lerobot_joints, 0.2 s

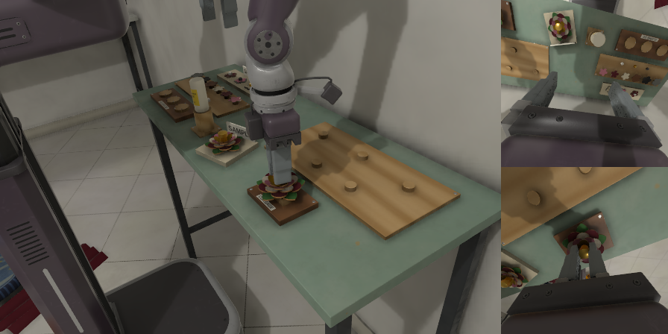R joints 36 57 25 112 -1 -14 161, 271 -343 63, 0 1 -100, -28 -96 -1, 19. L joints -36 28 18 110 0 25 36, 349 -23 257, 0 0 -100, 0 100 0, 94. Torso joints 842. Base. Camera -4 -791 423, 37 75 -55, 86 -50 -11
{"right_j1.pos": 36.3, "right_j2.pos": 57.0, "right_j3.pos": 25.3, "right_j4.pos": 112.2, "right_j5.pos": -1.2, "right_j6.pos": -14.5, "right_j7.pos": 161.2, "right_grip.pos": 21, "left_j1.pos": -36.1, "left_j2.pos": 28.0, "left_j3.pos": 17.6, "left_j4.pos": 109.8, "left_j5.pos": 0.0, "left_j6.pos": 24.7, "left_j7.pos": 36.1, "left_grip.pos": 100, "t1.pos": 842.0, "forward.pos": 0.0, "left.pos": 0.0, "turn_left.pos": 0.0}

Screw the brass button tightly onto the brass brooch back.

{"right_j1.pos": 35.9, "right_j2.pos": 57.7, "right_j3.pos": 24.1, "right_j4.pos": 112.8, "right_j5.pos": 0.4, "right_j6.pos": -14.2, "right_j7.pos": 165.5, "right_grip.pos": 37, "left_j1.pos": -36.1, "left_j2.pos": 27.8, "left_j3.pos": 17.9, "left_j4.pos": 109.6, "left_j5.pos": 0.0, "left_j6.pos": 24.8, "left_j7.pos": 36.1, "left_grip.pos": 100, "t1.pos": 842.1, "forward.pos": -0.1, "left.pos": 0.0, "turn_left.pos": 0.0}
